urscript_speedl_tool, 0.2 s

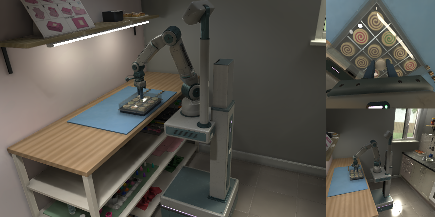R -199 689 1790, -1 100 0, -47 -1 88, 30. Base. Camera 781, -2 40 91, 100 6 0

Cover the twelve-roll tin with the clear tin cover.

speedl(in_tool([0.000, 0.000, 0.004, 0.00, 0.00, 0.00]), a=5)
rq_move(138)
set_base([0.000, 0.000, 0.00])
